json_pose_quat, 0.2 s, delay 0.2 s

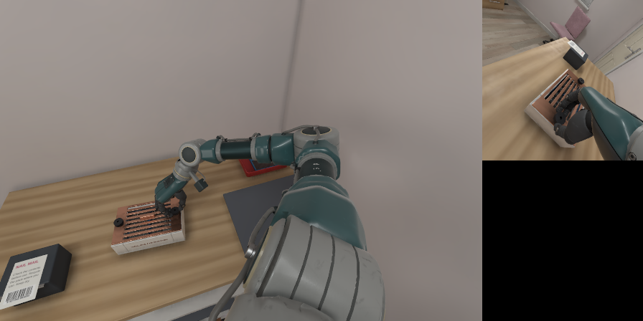R 453 -353 81, -2 -1 -100, 63 77 -1, 18, tips 15 30 124, 24 64 126, 6 63 125, -10 40 59, -21 40 54. Base. Head -64 44. Camera 86 -79 691, 31 -65 -69, -90 -43 0
{"arm": {"position": [0.453, -0.353, 0.081], "rotation": [0.007, -0.337, -0.941, 0.005], "gripper": 0.018, "thumb": [0.015, 0.030, 0.124], "index": [0.024, 0.064, 0.126], "middle": [0.006, 0.063, 0.125], "ring": [-0.010, 0.040, 0.059], "little": [-0.021, 0.040, 0.054]}, "base": [0.000, 0.000, 0.000], "head": [-1.125, 0.764]}

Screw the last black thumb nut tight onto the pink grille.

{"arm": {"position": [0.454, -0.354, 0.080], "rotation": [0.000, -0.589, -0.808, 0.005], "gripper": 0.003, "thumb": [0.016, 0.043, 0.120], "index": [0.022, 0.055, 0.124], "middle": [0.006, 0.058, 0.122], "ring": [-0.010, 0.041, 0.057], "little": [-0.021, 0.041, 0.051]}}
